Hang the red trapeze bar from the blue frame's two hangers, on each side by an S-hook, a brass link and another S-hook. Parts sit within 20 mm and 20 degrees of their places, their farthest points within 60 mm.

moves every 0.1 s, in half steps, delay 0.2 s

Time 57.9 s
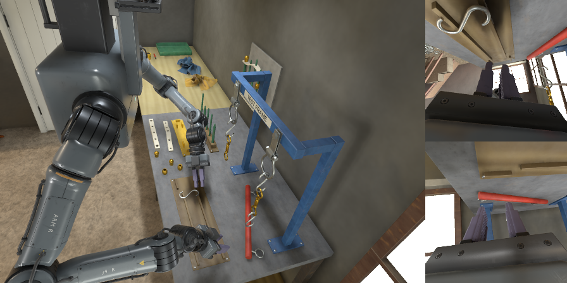C538 R532709372562570536450500587036e420654313 L507708435513569429595470489016e459655548

L468512526528520486500
L473520522527520488500
L478528519527522488500
L487534510525520487500
L492540504521518489500
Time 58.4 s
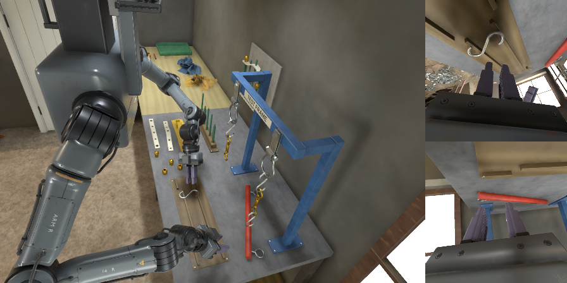C538 R532709372562570535450500587036e420654313 L499713442510584447585465461016e463652548

L496534499516512492500
L498522499511506496500
L500512500
hold
hold
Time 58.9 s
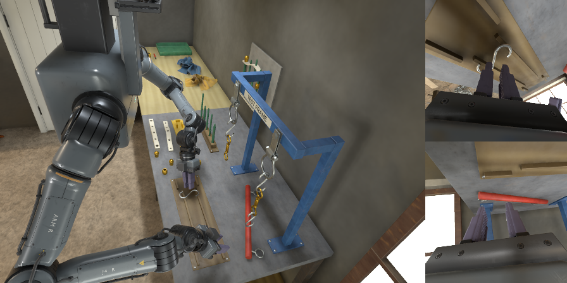C538 R532709372562570535450500587036e420654313 L498720442511590457579466448016e466655544

L500498500500502500500
hold
L500500500
hold
L498506499
L501510498
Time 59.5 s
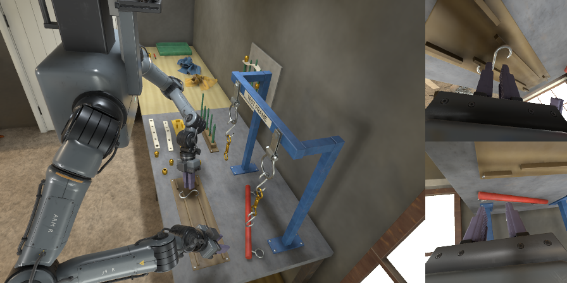C538 R532709372562570535450500587036e420654313 L498720442511590457578466448016e467655544

L502520494
L503526492497500500500
L502528494
L502524497
L501516496
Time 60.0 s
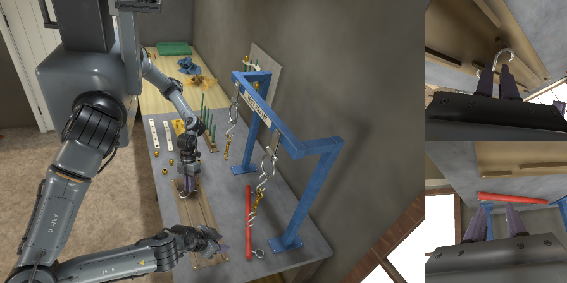C538 R532709372562570535450500587036e420654313 L499725441511589456578465448016e465656542

L500510497499500502500
hold
hold
L502500501500500500484
hold
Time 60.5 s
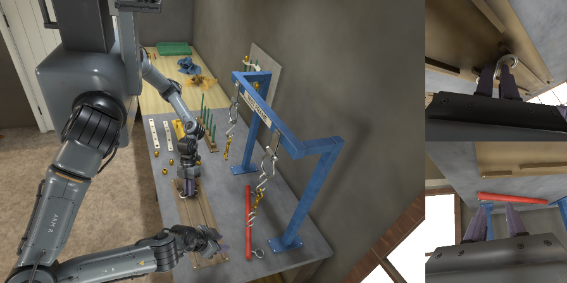C538 R532709372562570535450500587036e420654313 L499728441510589456578466448016e465657542

hold
L500500500
hold
hold
L500498500
R499500504500504503500 L500492500
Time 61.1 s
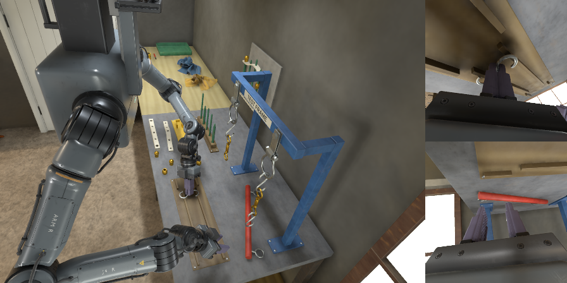C538 R532709372562570535450500587036e420654313 L499728441510589456578466448004e465657542

R500500510502510504500 L503484502497498500500
R501502516504520505500 L507476510492492504500
R501504521504528508500 L510472520485486509500
R502504527504532511500 L514470528479482511500
R502504527504534511500 L517472533473480512500
